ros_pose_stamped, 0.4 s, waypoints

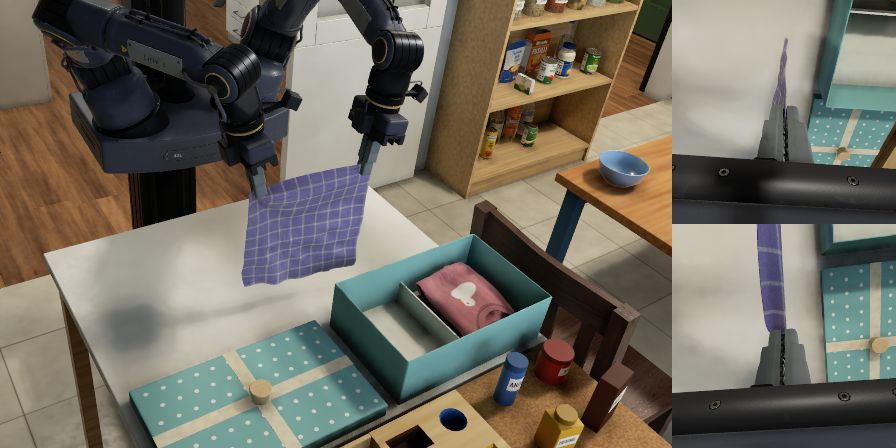R 592 -94 294, 0 23 -97, 100 0 0, 2. L 593 125 285, 0 -16 -99, 100 1 0, 2. Base. Camera 1465 -562 945, -66 48 -58, 53 84 10
right_pose: {position: {x: 0.5921, y: -0.0938, z: 0.2935}, orientation: {x: -0.702, y: -0.703, z: -0.085, w: 0.081}}
right_gripper: {position: 0.0016}
left_pose: {position: {x: 0.5930, y: 0.1246, z: 0.2848}, orientation: {x: 0.703, y: 0.707, z: -0.057, w: 0.057}}
left_gripper: {position: 0.0018}
base: {forward: 0.0000, left: 0.0000, turn_left: 0.000}

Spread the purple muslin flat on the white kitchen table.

right_pose: {position: {x: 0.5949, y: -0.0905, z: 0.2867}, orientation: {x: -0.701, y: -0.702, z: -0.091, w: 0.083}}
right_gripper: {position: 0.0030}
left_pose: {position: {x: 0.5968, y: 0.1288, z: 0.2873}, orientation: {x: 0.704, y: 0.708, z: -0.041, w: 0.038}}
left_gripper: {position: 0.0022}
